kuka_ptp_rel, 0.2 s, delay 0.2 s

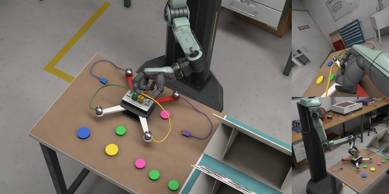R joints -46 4 104 -69 -90 144, 581 172 104, 90 3 -43, 4 -100 1, 7, tips 22 37 129, 25 71 131, 8 54 76, -14 51 68. Torso joints 663. Camera 1480 810 1650, -48 -33 -81, -57 82 0

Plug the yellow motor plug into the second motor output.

PTP_REL {A1 0.04, A2 0.06, A3 -0.60, A4 0.03, A5 0.21, A6 0.45}
GRIP(0.0)
